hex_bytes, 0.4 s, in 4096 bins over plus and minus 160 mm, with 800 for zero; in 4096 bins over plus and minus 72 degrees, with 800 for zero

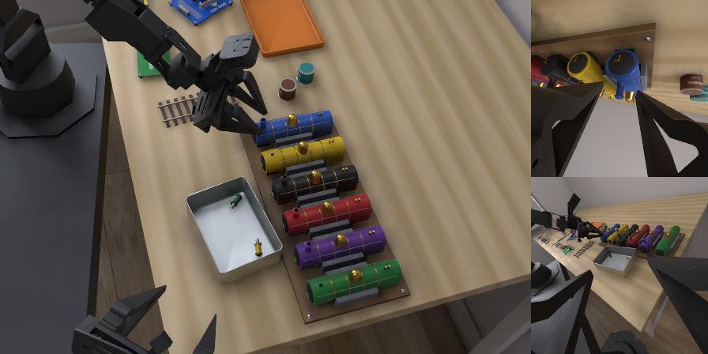R -61 669 259, 42 36 83, 88 6 -48, 66. L 27 770 625, 75 65 -13, 19 -2 98, 40. Camera 836, 4 83 55, 100 -5 0

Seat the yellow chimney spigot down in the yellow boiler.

8008008008008008000006DF7DC74B7F28137D45CD
